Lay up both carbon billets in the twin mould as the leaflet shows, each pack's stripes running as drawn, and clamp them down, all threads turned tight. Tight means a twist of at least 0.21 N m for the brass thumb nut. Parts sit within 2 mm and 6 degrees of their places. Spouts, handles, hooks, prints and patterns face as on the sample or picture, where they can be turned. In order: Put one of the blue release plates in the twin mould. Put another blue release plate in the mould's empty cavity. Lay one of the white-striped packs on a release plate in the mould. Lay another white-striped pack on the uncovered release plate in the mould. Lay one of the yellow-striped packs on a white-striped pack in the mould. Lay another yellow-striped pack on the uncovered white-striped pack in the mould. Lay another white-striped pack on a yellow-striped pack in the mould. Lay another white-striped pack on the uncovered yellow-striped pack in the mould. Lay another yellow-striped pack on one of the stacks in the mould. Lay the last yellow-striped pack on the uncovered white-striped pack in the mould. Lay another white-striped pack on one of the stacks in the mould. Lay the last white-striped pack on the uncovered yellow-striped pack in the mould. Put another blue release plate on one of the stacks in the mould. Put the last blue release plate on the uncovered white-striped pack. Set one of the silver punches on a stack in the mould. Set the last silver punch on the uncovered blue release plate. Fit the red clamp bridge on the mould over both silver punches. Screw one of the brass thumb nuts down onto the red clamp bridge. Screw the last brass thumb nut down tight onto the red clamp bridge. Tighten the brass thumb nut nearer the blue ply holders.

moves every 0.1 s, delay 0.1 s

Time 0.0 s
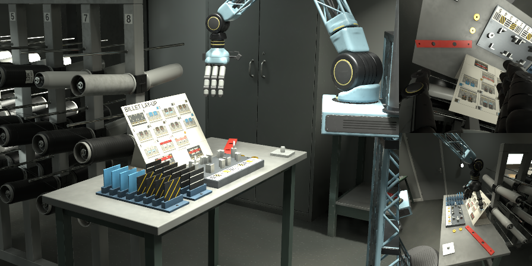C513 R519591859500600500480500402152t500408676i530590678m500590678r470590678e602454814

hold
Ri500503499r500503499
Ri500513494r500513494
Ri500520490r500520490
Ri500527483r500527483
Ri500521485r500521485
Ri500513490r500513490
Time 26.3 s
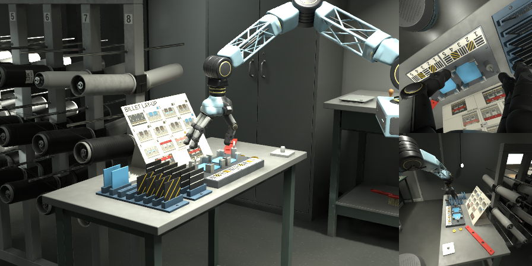C513 R514627766494599509412500452108t500455675i530607670m500587678r470607670e602504819

R486498449519475513500e476478445
R487499451519479515500e479481445
R488500454518483517500e480485446
R489503457516486519500e480492448
R489509461515488519500e478502450
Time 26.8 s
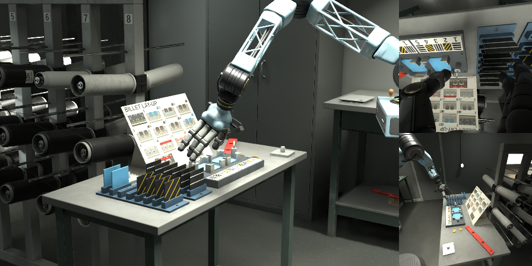C513 R507627741461586533436501423108t500455675i530607670m500587678r470607670e590496791

R490516465513491518500e476513453
R494522475509494514500e478520465
R497523486505497508500e483521480
R500516497502499504500
hold
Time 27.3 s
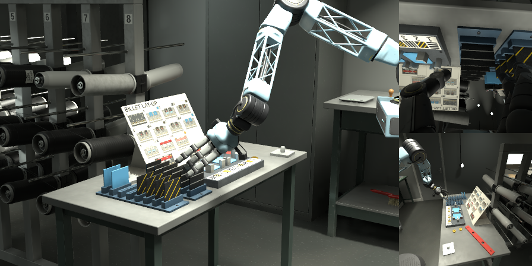C513 R503636730442571540444500417108t500455675i530607670m500587678r470607670e581504775

hold
hold
R500509499
R500519498
R501526498500501499500
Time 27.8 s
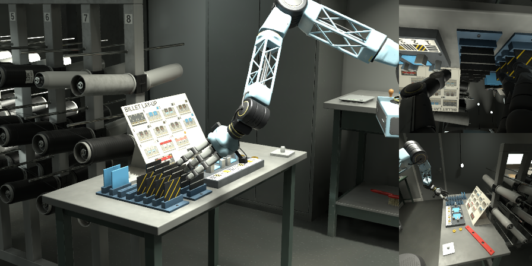C513 R503640729441571539444500417108t500455675i530607670m500587678r470607670e579507775

R501527499
R500524500e491520499
R500519500e493517501
R501511500
hold
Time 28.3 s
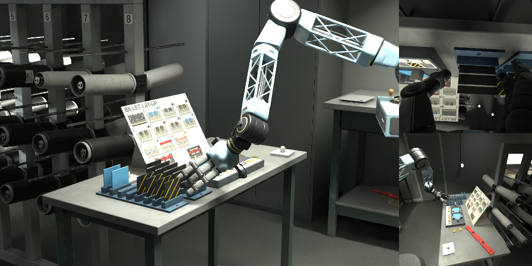C513 R504651729442571540443500418108t500455675i530607670m500587678r470607670e575515773

R500500500
hold
hold
hold
Rt500516501m500494501
Rm500484504
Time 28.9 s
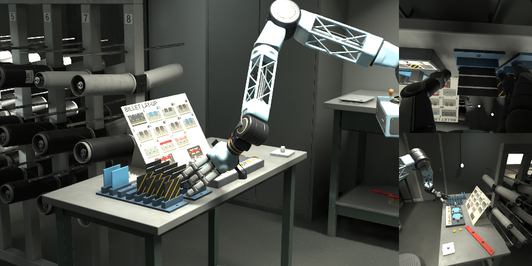C513 R504651729442571540443500418107t500456675i530607670m500587678r470607670e575515773

Rt500515500m500484504
Rm500484503
Rm500484503
Rt500506498m500484502
Rt500510497m500484503
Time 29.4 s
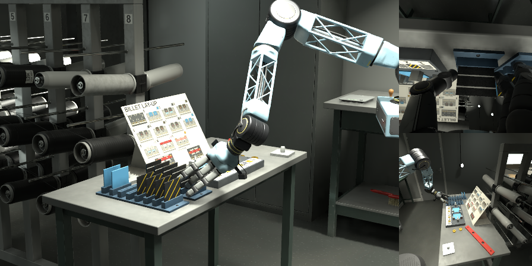C513 R504651729442571540444500417080t500470676i530607670m500574681r470607670e575515773

Rt500513496m500484502
Rt500514495
Rt500515495
Rt500515496
hold
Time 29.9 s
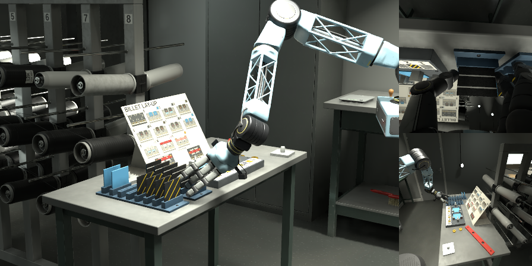C513 R504651729442571540443500418079t500474675i530607670m500576681r470607670e575515773

R500497500
R500486500
R501472501
R502457505498500498500e519465512
R502449513496500495500e527458523
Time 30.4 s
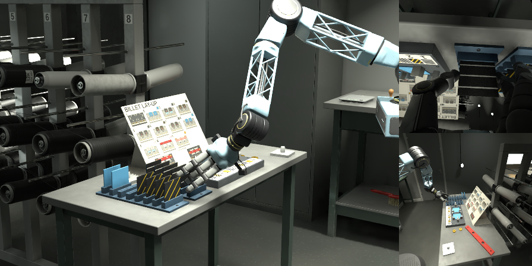C513 R504643730442571540444500417079t500475675i530607670m500577680r470607670e579507775

R502454527493500490500e533459537
R504466538490500486500e534468545
R504480545488500483500e532481550
R504489548487500481500e528495553
R504495550486500480500e525508556
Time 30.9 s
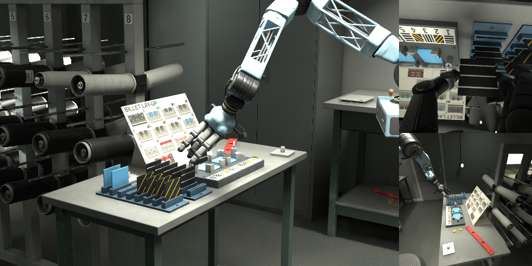C513 R506625746460587528444500417079t500476675i530607670m500577680r470607670e596493798

R504497553485501480500e521520557
R504499555485501479500e518531557
R504499557485500478500e514539553
R504503558484500477500e508548546
R504507558484501477500e502552536
